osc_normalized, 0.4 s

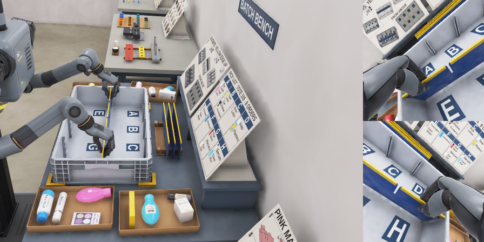R 446 -213 106, -1 1 -100, 100 1 -1, 0, tips 17 39 123, 24 53 125, 6 54 124, -13 54 121. L 444 239 107, 0 -1 -100, -100 1 0, 0, tips 16 -39 124, 24 -53 125, 6 -54 125, -13 -53 121. Base. Camera 560 -1372 972, 14 84 -52, 99 -10 9

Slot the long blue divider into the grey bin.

[0.001, -0.002, -0.068, 0.000, 0.000, 0.000, 0.99, 0.000, 0.000, 0.000, 0.000, 0.000, 0.000, 0.000, 0.000, 0.000, 0.000, 0.000, 0.000, -0.002, -0.001, -0.065, 0.000, 0.000, 0.000, 1.00, 0.000, 0.000, 0.000, 0.000, 0.000, 0.000, 0.000, 0.000, 0.000, 0.000, 0.000, 0.000, 0.000, 0.000, 0.000]
